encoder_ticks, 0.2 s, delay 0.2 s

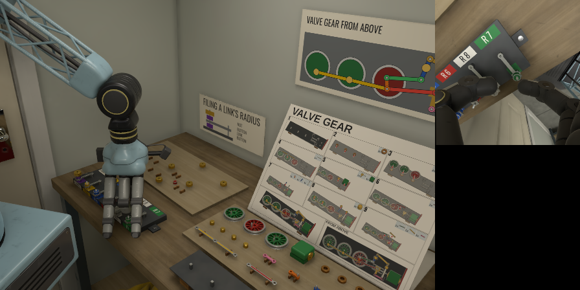R joints -50 60 -64 135 -96 -52 -93, 503 -27 64, 0 0 -100, -95 -30 0, 27, tips 0 -26 158, 30 123 159, 0 24 160, -30 122 159. Torso joints 598. Base. Camera -212 -430 612, 87 23 -44, 26 -97 1
1475,2728,1316,3588,952,1460,988,27,0,-26,158,30,123,159,0,24,160,-30,122,159,598,0,0,2048

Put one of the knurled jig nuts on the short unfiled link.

1519,2750,1328,3433,867,1430,837,28,0,-26,157,30,125,158,0,25,160,-30,125,156,598,0,0,2048
